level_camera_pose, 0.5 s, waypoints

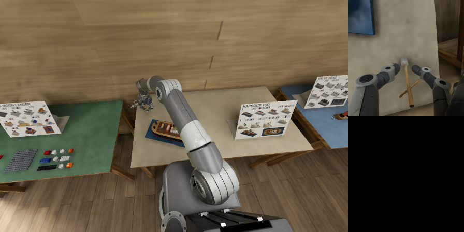R -248 870 690, -10 100 3, -97 -10 21, 26, tips 0 -26 176, 30 125 157, 0 24 178, -30 124 157. Base. Camera 926, 0 82 57, 100 0 0
R438718422490600503403490521026t500500500i500500500m500500500r500500500 B500500500

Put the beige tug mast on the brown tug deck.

R438718422490599503403490521027r500500501
